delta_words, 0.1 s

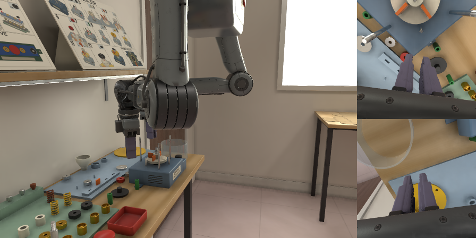R -117 279 1098, 0 100 0, -48 0 -88, 13. L -161 276 844, 0 100 0, 33 0 -95, 16. Base. Camera 383, 0 19 98, 100 1 0

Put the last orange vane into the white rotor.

R right 0 L left 34 down 14 near 14 ccw 17 B500500500
